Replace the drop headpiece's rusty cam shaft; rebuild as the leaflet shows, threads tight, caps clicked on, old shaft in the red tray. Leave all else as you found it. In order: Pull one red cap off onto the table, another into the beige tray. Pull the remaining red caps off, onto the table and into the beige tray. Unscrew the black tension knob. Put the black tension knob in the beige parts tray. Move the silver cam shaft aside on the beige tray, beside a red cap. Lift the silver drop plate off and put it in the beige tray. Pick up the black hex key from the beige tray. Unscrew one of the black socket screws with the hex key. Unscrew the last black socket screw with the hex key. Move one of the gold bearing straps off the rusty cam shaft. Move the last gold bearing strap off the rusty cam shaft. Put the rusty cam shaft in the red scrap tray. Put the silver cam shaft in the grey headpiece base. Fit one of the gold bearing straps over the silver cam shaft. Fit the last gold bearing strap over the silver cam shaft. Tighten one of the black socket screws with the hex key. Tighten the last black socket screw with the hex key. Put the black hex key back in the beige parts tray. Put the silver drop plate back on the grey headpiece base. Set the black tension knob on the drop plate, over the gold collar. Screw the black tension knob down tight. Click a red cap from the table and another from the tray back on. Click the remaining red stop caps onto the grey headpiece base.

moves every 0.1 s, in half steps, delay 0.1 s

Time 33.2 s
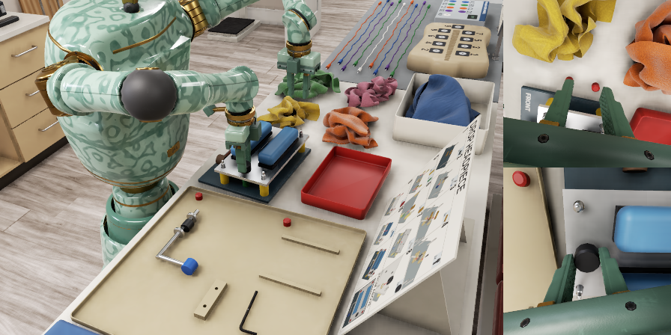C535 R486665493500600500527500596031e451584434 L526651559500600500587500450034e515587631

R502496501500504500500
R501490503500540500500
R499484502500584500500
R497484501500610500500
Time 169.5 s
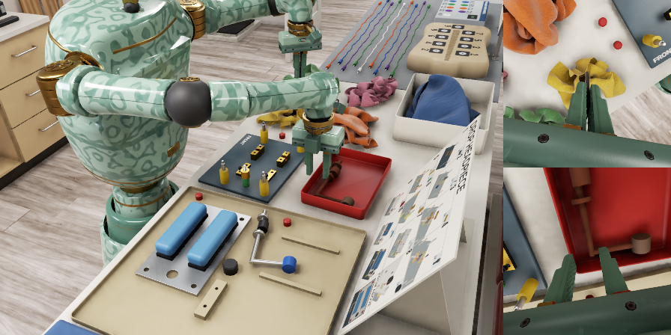C535 R527664478501600499590499456030e461595444 L528639566500600499401500485005e515604635

R419492405502484501500
R419496405501484503500
R421500406499482502500
R420506404499482502500
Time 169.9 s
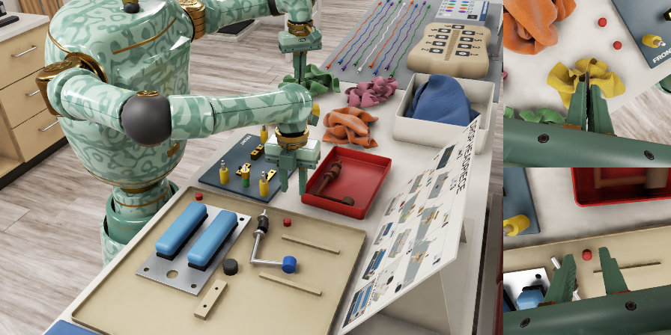C535 R510662458501600500594499467030e443593424 L528639566500600499401500485005e515604635

R422514407501484503500
R427526415501486503500
R440536429499488502500
R463542460
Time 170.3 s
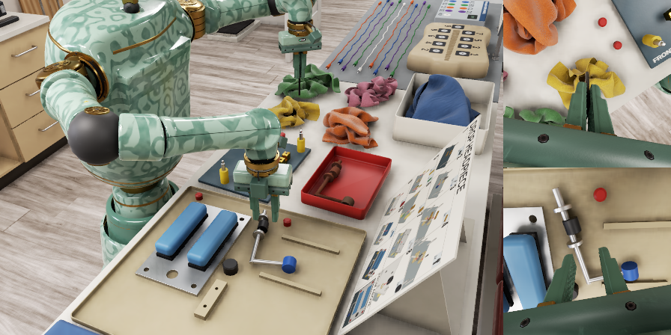C535 R495666439501600500598499478030e427594414 L527639566500600499401500485005e515604635

R484538484499498502500
R496522495
hold
hold
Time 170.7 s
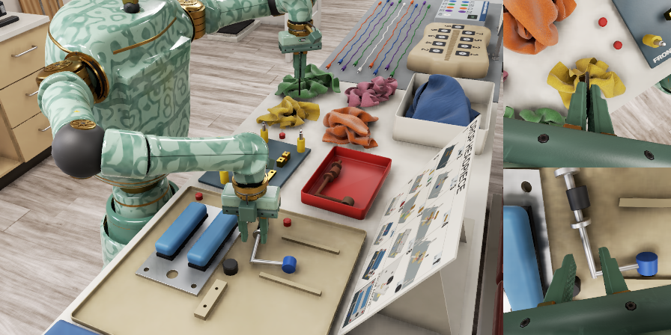C535 R492673436500600500598500480030e426597413 L528639566500600499401500485005e515604635

R499516502
R501532503
R499532502
R499522502
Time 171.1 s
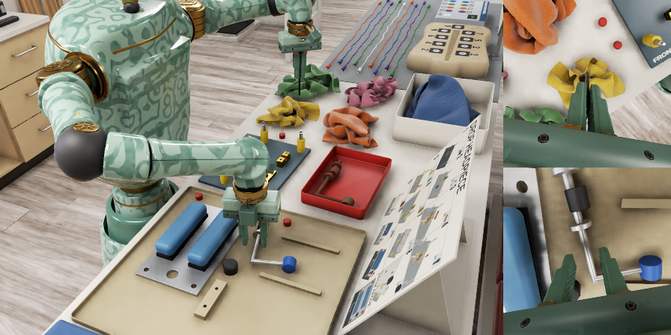C535 R492677436500600500598500480030e426600414 L528639566500600499401500485005e515604635

R499510502
hold
hold
R498500499500500500470
hold
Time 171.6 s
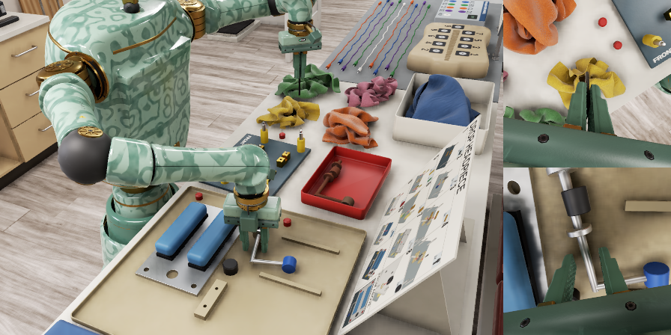C535 R492679436500600500598500480030e427600414 L528639566500600499401500485005e515604635

hold
hold
R500496500
R500484500
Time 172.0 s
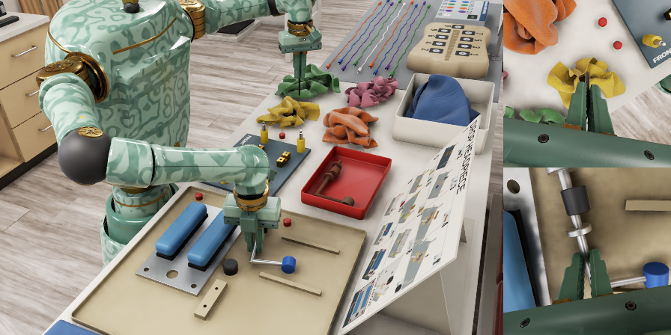C535 R491679436500600500598500480009e427600414 L528639566500600499401500485005e515604635

R499470502
R499462502501500498500
R499458502
R499454502
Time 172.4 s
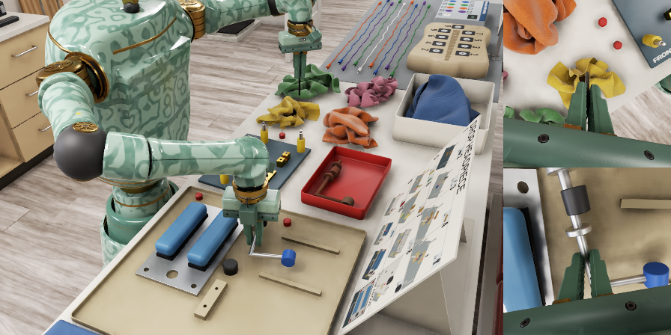C535 R491673436500600500598500480009e425597413 L527639566500600499401500485005e515604635

R499448509500506500500
R498440534500520500500
R497434563500534500500
R497446587500548500500
